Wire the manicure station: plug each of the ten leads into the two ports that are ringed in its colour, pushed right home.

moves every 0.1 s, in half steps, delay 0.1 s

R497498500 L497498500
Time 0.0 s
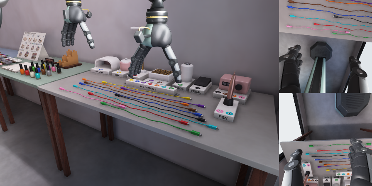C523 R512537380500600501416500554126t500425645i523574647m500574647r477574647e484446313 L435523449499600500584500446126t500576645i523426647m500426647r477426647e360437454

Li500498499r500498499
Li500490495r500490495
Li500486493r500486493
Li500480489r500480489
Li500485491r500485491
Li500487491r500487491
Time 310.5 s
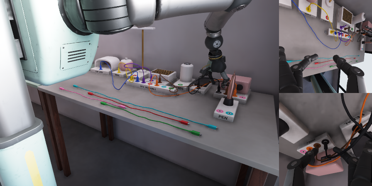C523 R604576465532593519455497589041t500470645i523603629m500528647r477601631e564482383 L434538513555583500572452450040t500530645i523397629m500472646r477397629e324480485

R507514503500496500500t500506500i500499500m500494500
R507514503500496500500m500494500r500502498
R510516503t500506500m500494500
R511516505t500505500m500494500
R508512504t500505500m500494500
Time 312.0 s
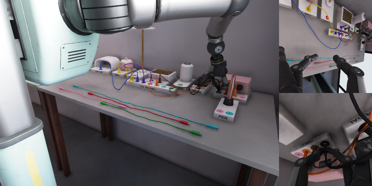C523 R607582467532593520452497588004t500488644i523596635m500510646r477599633e563486387 L434538513555583500572452450040t500530645i523397629m500472646r477397629e324480485

Rt500537474i500496503m500448452r500493505
Rt500532479i500496503m500452461r500493505
Rt500527484i500495503m500457469r500493504
Rt500522488m500464477r500493504
Rt500518491i500499501m500468482r500493504
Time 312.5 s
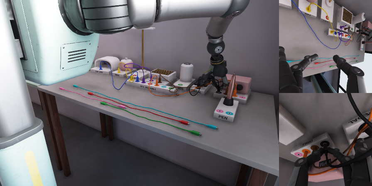C523 R607582467532593520452497588004t500489644i523586642m500510647r477586641e563486387 L434538513555583500572452450040t500530645i523397629m500472646r477397629e324480485

Ri500499500r500493504
hold
hold
Ri500497501m500468481r500499500
hold
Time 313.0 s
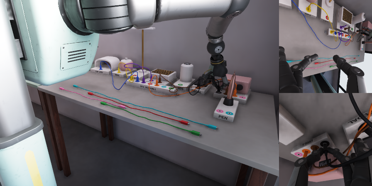C523 R607582467532593520452497588005t500488644i523583643m500510647r477579645e563486387 L434538513555583500572452450040t500530645i523397629m500472646r477397629e324480485

Ri500496502
Ri500496502r500498500
Ri500496502
Rt500514493i500503499m500475486r500504498
Rt500503498i500514492m500491495r500516491
Rt500495500i500516490m500505499r500518490
Rt500494501i500518487m500507500r500517489
Rt500494501i500511491m500507501r500512491
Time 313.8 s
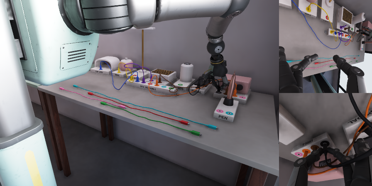C523 R607582467532593520452497588010t500485644i523592637m500512646r477593637e563485386 L434538513555583500572452450040t500530645i523397629m500472646r477397629e324480485

Rt500496501i500508494m500505501
Rt500499500m500502500
hold
hold
hold
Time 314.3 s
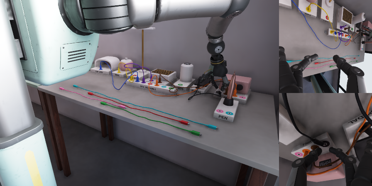C523 R607582467532593520452497588018t500481645i523603629m500517646r477602630e563486387 L434538513555583500572452450040t500530645i523397629m500472646r477397629e324480485

hold
hold
R498496497
R494492495
hold
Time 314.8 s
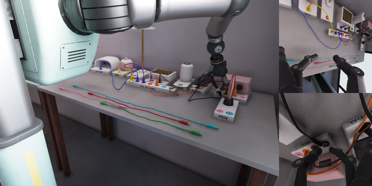C523 R607582467532593520452497588018t500481645i523603629m500517646r477602629e563485386 L434538513555583500572452450040t500530645i523397629m500472646r477397629e324480485

hold
hold
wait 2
R498492497t500497500m500503500
R498484497
R497474495
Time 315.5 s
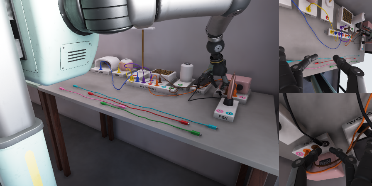C523 R607580466532593520452497588021t500480645i523603629m500519646r477602629e564484385 L434538513555583500572452450040t500530645i523397629m500472646r477397629e324480485

R496472491498496501500
R496480483492478506500
R498492477485458510500
R503502476481442515500
R505508482483438517500
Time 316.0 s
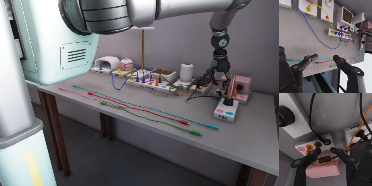C523 R606576463522596519434501575024t500479645i523603629m500520646r477602629e564481383 L434538513555583500572452450040t500530645i523397629m500472646r477397629e324480485

R502506489489450515500
R500504493492464510500
R499502496498482504500
hold
R499498496500498500500
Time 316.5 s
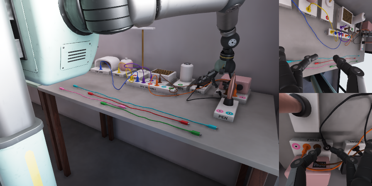C523 R606578461507598516413498548024t500479645i523603629m500520646r477602629e562482388 L434538513555583500572452450040t500530645i523397629m500472646r477397629e324480485

hold
hold
hold
R498510497t500501500m500499500
R498520497500498500500t500505499i500498502m500493498r500498501
R499524496500496500500t500501500i500499500m500499500r500501500
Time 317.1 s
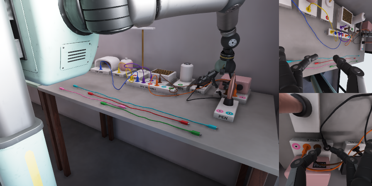C523 R606579460507598516412498548024t500479645i523603629m500520646r477602629e562482389 L434538513555583500572452450040t500530645i523397629m500472646r477397629e324480485

R499522496500496500500t500504499m500495499r500501500
R498522497t500499500i500501499m500502501r500502499
R499518498500498500500i500504496
R499512498i500504496
R498508497i500504497
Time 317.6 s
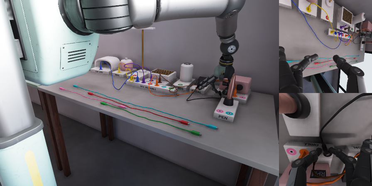C523 R606585460506599516411498545019t500481644i523600632m500517646r477603629e562486390 L434538513555583500572452450040t500530645i523397629m500472646r477397629e324480485

Ri500502498
Rt500499501i500503497
Ri500501499
hold
Rt500500501m500499500
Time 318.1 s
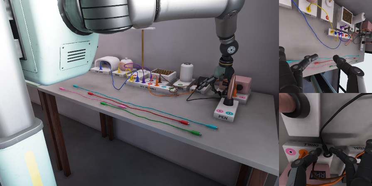C523 R606585460507599516411499545020t500481644i523602629m500518646r477603629e562486390 L433538513555583500572452450040t500530645i523397629m500472646r477397629e325480485

Rt500504500m500495500
R499506496
Rt500504500m500495500
Rt500504500m500495500
Rm500495500
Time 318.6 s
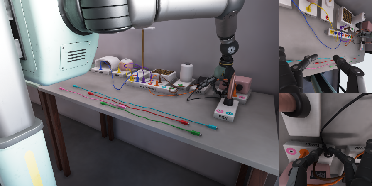C523 R606585460507598516411499545013t500483644i523603629m500514647r477603629e562487390 L434538513555583500572452450040t500530645i523397629m500472646r477397629e325480485

Rt500504501m500495500
Rt500501499m500496498
Rt500506498i500496503m500489495r500498502
Rt500510495i500494505m500483491r500494505
Rt500512495i500494505m500482491r500493506
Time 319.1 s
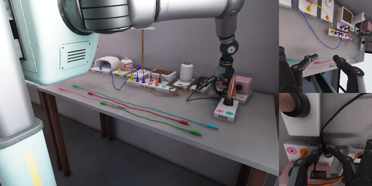C523 R606585460507598516411499545007t500485644i523600631m500510646r477602630e562487390 L434538513555583500572452450040t500530645i523397629m500472646r477397629e325480485

Ri500494505r500493505
R497504495i500494505m500483492r500494505
Ri500493505r500493505
Ri500493504r500493504
Ri500494504r500495503
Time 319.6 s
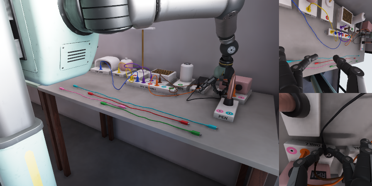C523 R606586460507599516411499545006t500486644i523593637m500510646r477593637e562487390 L434538513555583500572452450040t500530645i523397629m500472646r477397629e325480485

R498498494i500493504r500495503
R499494496i500493504r500493504
R500482497i500496502r500494503
R499470498i500497502
R498458497i500497501r500497501
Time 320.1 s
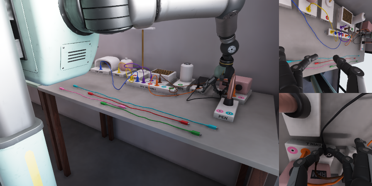C523 R606584460506599516411499545006t500486644i523583643m500510646r477583643e562486390 L434538513555583500572452450040t500530645i523397629m500472646r477397629e324480485

R494446499r500497501
R484426501
R466410504i500498501r500498501
R443414503
R425426501500498500500
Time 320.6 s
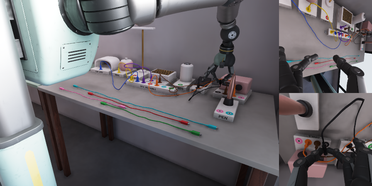C523 R601565461506598516411498545006t500486644i523579645m500510646r477578645e563474384 L434538513555583500572452450040t500530645i523397629m500472646r477397629e324480485

R410444497497482500500
R402464496495464496500
R394476496493442493500
R397484492491426494500e488466504
R392492488489416495500e487468509
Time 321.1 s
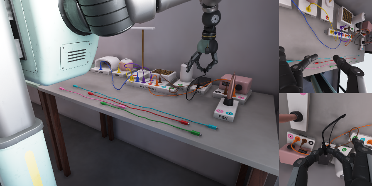C523 R579554461506599515402503521006t500486644i523578645m500510646r477578645e563467379 L434538513555583500572452450040t500530645i523397629m500472646r477397629e325480485

R395498486489416495500
R395504483489416495500
R397510482490416497500
R399518478492416499500
R400524475493416500500e486486525
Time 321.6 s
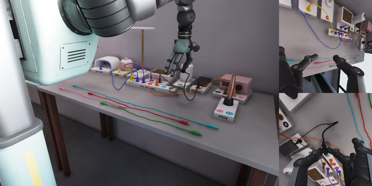C523 R550554457503600508417507445006t500486644i523578645m500510646r477578645e559460381 L434538513555583500572452450040t500530645i523397629m500472646r477397629e325480485

R401530474494416499500
R404536475494416499500
R411546477494416502500
R422560479493418505500
R446580482495428503500e485534555
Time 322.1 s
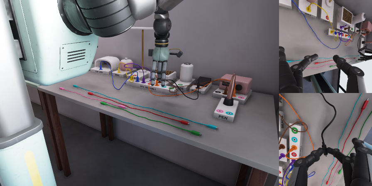C523 R524564451500600503482503402006t500486644i523578645m500510646r477578645e555459390 L433538513555583500572452450040t500530645i523397629m500472646r477397629e325480485

R472592488497442502500e488542550
R488586494500460503500e492548540
R497570495500474503500e502554523
R499552496501486502500e508558511
R500536497e506542505
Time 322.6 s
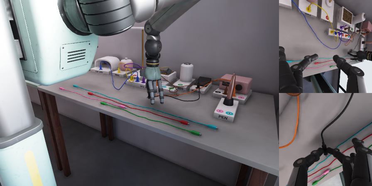C523 R515586449498600498531499405006t500486644i523578645m500510646r477578645e553470402 L433538513555583500572452450040t500530645i523397629m500472646r477397629e325480485

R502522499e502522503
R500512497
hold
hold
hold
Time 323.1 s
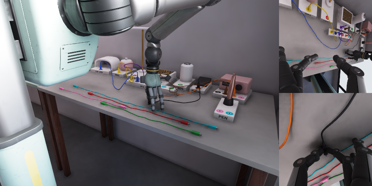C523 R515592449498600499532500405006t500486644i523578645m500510646r477578645e554477402 L433538513555583500572452450040t500530645i523397629m500472646r477397629e325480485

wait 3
R502498499
hold
hold
R500500497
Rt500509497m500487495
Rt500503499m500496498
R500498497t500499500m500500499
Rm500500499
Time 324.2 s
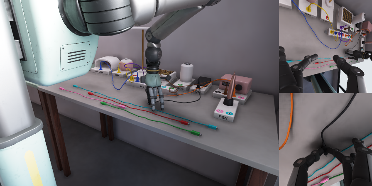C523 R515592449498600499532500405007t500486644i523578645m500510646r477578645e554477402 L433538513555583500572452450040t500530645i523397629m500472646r477397629e325480485

Rt500499500m500500499
Rt500499500m500501500
Rt500497500m500503500
Rt500492500i500508496m500509501r500508496
Rt500492500i500514492r500515491
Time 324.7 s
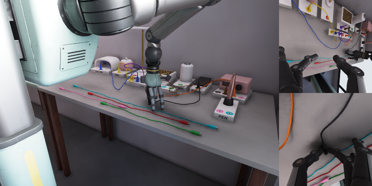C523 R515592449498600499532500405011t500484644i523578645m500513646r477578645e554477402 L433538513555583500572452450040t500530645i523397629m500472646r477397629e325480485

Ri500519488m500507500r500519488
Ri500513491m500503500r500516490
Rt500499501i500511492r500511492
Ri500507494m500501500r500506495
Ri500505496
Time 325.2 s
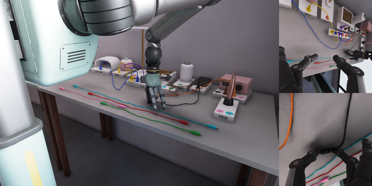C523 R515592449498600499532500405027t500476645i523599632m500521646r477600632e554477402 L433538513555583500572452450040t500530645i523397629m500472646r477397629e325480485

R500496497r500502498
R500474497
R500452497
R500444497
R500446497
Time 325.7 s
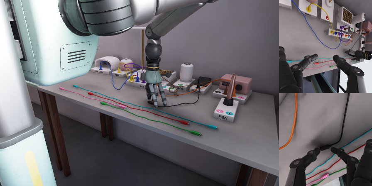C523 R515587449498600499532500405028t500476645i523602629m500522646r477602629e555473400 L434538513555583500572452450040t500530645i523397629m500472646r477397629e325480485

R500464500
hold
hold
hold
hold
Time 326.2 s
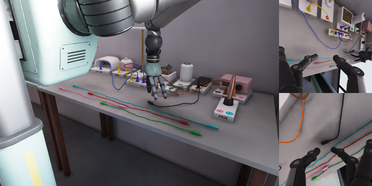C523 R515580449498600499532500405028t500476645i523602629m500522646r477602629e555469398 L434538513555583500572452450040t500530645i523397629m500472646r477397629e325480485

hold
Lt500502501m500498501
Lt500511504m500487504
Lt500530504m500473504
Lt500538501m500461500
Lt500535497
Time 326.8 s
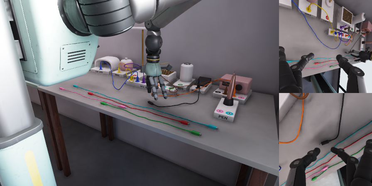C523 R515580449498600499532500405028t500476645i523602629m500522646r477602629e555469398 L433538513555583500572452450075t500546649i523397629m500454651r477397629e325480485

Lt500521496
Lt500511497m500490497
hold
Lt500504499
R505492494503496500500t500497500m500503500 L505500494498498501500t500499499m500503500
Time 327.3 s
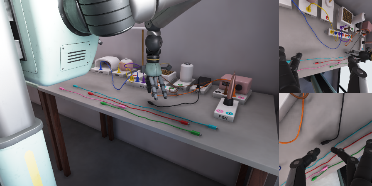C523 R515580449498600499532500405028t500476645i523602629m500522646r477602629e555469398 L433538513555583500572452450126t500574646i523397629m500427647r477397629e325480485

R515478490510488503500t500494500m500506500 L512504486495494503500t500495499m500508500
R528460485521480505500 L526508477495490506500t500491499m500510500
R542446480530474508500 L536512468492484510500t500490499m500510499
R553430475535468508500 L547516459489482512500t500491500m500510500
R564414472536466506500e531494332 L557520453488480511500t500492500m500511500
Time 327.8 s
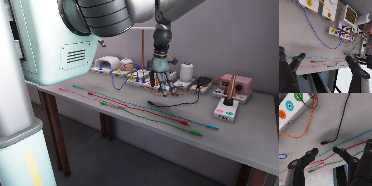C523 R523570446492599515547517414039t500471645i523602629m500528646r477602629e561467382 L439541508550586500579454460108t500564645i523397629m500439647r477397629e330476489

R568404472538466505500e518520326 L560526450488480511500t500493500m500511500
R570402471538468502500e505548333 L560526450491480511500t500494500m500512500
R568410472536472499500 L564526448491480511500t500493500m500511497
R556426475530476498500 L562526449491480511500t500493499m500512492e607464530
R542442483523482498500 L560528450491480511500t500492499m500511488e612466524
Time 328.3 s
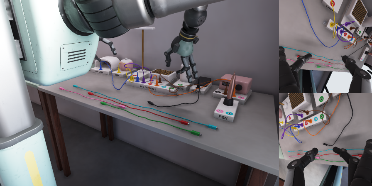C523 R542543439481587546570545444040t500470645i523602629m500528646r477602629e564476331 L458549494539592500591461483078t500554645i523397629m500459644r477397629e358463501

R529458489513488498500 L559526451491478511500t500491499m500510487
R520470493509492499500 L560526450491478511500t500491495m500510491
R509482496 L560526450492478510500t500490492m500510495
R505490497 L559526449492478510500t500491490m500509499
L559524449492480510500t500491488m500505500e611498491
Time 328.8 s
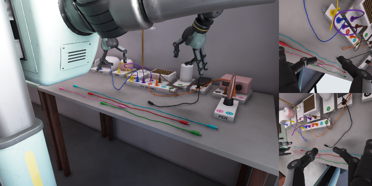C523 R548537437479583551574548452040t500470645i523602629m500528646r477602629e562479325 L474556481529596499596471504048t500540638i523397629m500474631r477397629e389459503

R497496500 L558524450494480512500t500491491m500504500
L559524449494478512500t500491494m500502500
L559526449495478511500t500492498
L559526451495478511500t500493500
L559526451495478511500t500495501
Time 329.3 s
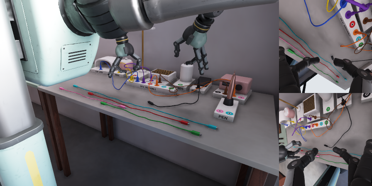C523 R548536437479583551573548452040t500470645i523602629m500528646r477602629e562479325 L491563467518598499595483525032t500527629i523397629m500478631r477397629e417462497

L558526450495478511500
L556528451498478511500t500498500e590520451
L556532451498478511500
L554538455498478511500
L547548459498476511500
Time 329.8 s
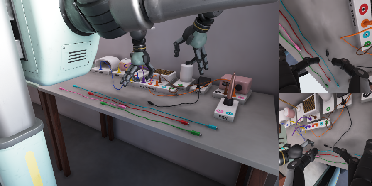C523 R548536437479583551573548452040t500470645i523602629m500528646r477602629e562479325 L507573454506600499589495545029t500524629i523397629m500478631r477397629e442469484

L535552470500480510500
L521550481500484507500
L509542491499486506500
L500534497500490503500
L497522500501494502500
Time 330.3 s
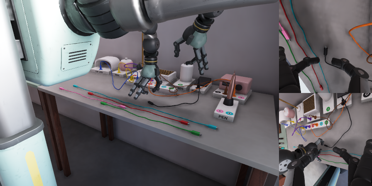C523 R548536437479583551573548452040t500470645i523602629m500528646r477602629e562479325 L513585450499600498581502558028t500524629i523397629m500478631r477397629e452480476

L497512500
L499506498
hold
L497498500
hold
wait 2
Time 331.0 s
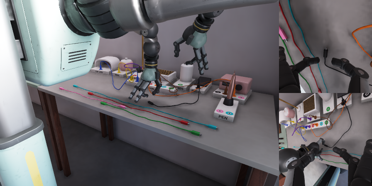C523 R548536437479583551573548452040t500470645i523602629m500528646r477602629e562479325 L513587450499600499581502559028t500524629i523397629m500478631r477397629e453481475

hold
hold
R496498501 L493498500
R493498500
L496498501
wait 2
L497510500t500498500m500503500
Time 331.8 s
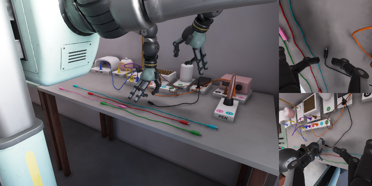C523 R547536437479583551573548452040t500470645i523602629m500528646r477602629e562479325 L512587450499600499581502559028t500524629i523397629m500478631r477397629e452481476

L497522500t500499499i500501501m500502499r500501501
L497526500t500497499i500505504m500505498r500505504
L496524501500502500500t500498500i500500501m500501500r500500501
R497498500 L496526501t500499500m500502500
L497526500t500498499i500503503m500504499r500503503
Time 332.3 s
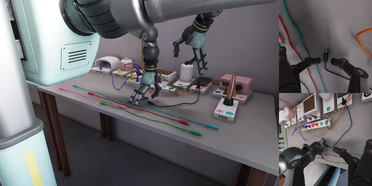C523 R547536437479583551573548452040t500470645i523602629m500528646r477602629e562479325 L512593450498600499581502558023t500522629i523400631m500482630r477400631e453484475

L497522500t500501500i500498499m500500501r500498499
L497518500t500499500
L497512500
L499508498
L497504500i500499498m500499500
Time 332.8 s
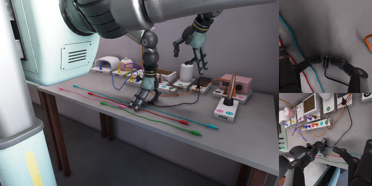C523 R547536437479583551573548452040t500470645i523602629m500528646r477602629e562479325 L512598450498600499581502558022t500521628i523398630m500482631r477399630e454489475

Lt500500501
Li500498498
Li500497497m500499500
Lt500499501i500499499m500501500
Lt500496501m500505500
hold
Lt500496501
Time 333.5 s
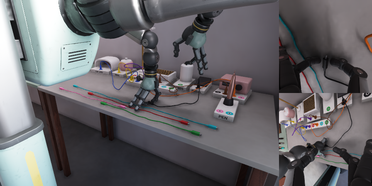C523 R547536437479583551573548452040t500470645i523602629m500528646r477602629e562479325 L513598450498600499581502558018t500519628i523397629m500484630r477399630e454489475

Lm500505500
Lt500497500
L496504498m500502500
Lt500499500i500501500m500503499r500499499
Lt500498499i500504503m500505498r500502502
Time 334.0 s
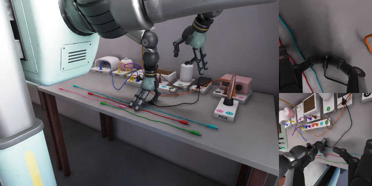C523 R547536437479583551573548452040t500470645i523602629m500528646r477602629e562479325 L513598450498600499581502558011t500516628i523397629m500487631r477399630e454489475

Li500507506r500505504
Li500508507m500505498r500507505
Lt500497499i500509507m500505498r500506505
Li500509507r500506505
hold
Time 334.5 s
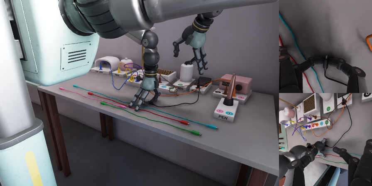C523 R547536437479583551573548452040t500470645i523602629m500528646r477602629e562479325 L512598450497600498581503558010t500516628i523399631m500489630r477403634e454489474

Li500506505
R500498500500500497500
R511492495500496493500 L498500501
R526484489501488487500 L498494501
R542476483501482480500 L498488501i500507505m500505498
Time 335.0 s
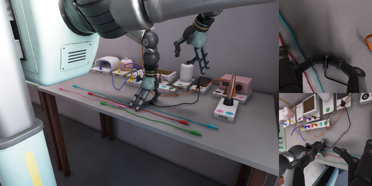C523 R549535436481584551576545454040t500470645i523602629m500528646r477602629e562479325 L512598450497600498581503558010t500516628i523400632m500489630r477405636e454489474

R556472475500476473500 L497482500
R574462470500474468500 L499482498i500506505
R588456465498474470500 L502482499500500497500i500507504
R596454462495476469500 L508462497494502492500
R591458463495482469500e497478502 L521436495490506485500i500505503
